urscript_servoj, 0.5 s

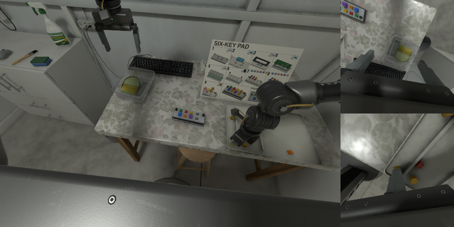R joints 93 40 -117 131 -69 -14 -46, 376 -267 31, 0 0 -100, 68 -73 0, 0. L joints 129 18 -127 80 -75 40 145, 588 235 325, 0 0 -100, 0 100 0, 110. Torso joints 668. Base. Camera 121 7 602, 56 5 -83, 10 -100 0
servoj([1.6190, 0.7016, -2.0465, 2.2800, -1.2034, -0.2512, -0.8006]) # right
rq_move(255) # right
servoj([2.2494, 0.3173, -2.2092, 1.3965, -1.3091, 0.6953, 2.5319]) # left
rq_move(0) # left
set_torso([0.668])
set_base([0.000, 0.000, 0.0000])

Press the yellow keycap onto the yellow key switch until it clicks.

servoj([1.6048, 0.7013, -2.0486, 2.2675, -1.1975, -0.2637, -0.8440]) # right
servoj([2.2490, 0.3164, -2.2097, 1.3949, -1.3093, 0.6960, 2.5310]) # left
set_base([0.000, 0.000, -0.0004])
